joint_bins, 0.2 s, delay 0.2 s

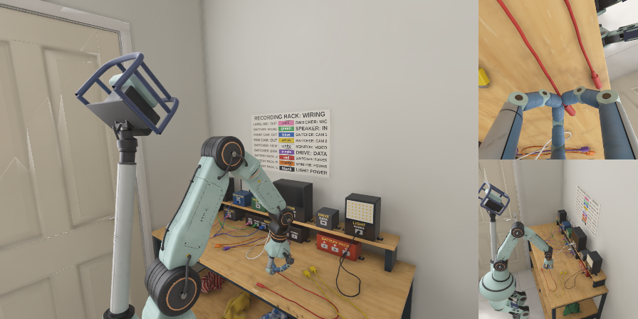R joints 9 15 119 16 38 -146, 392 -28 38, 2 14 -99, -56 82 11, 1, tips 0 -3 132, 11 7 132, -9 5 131. Torso joints 233. Base. Camera -325 -543 628, 72 68 -15, 68 -73 -5

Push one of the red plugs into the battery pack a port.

130 124 128 130 133 136 0 128 130 126 125 127 126 131 127 126 128 128 128 128
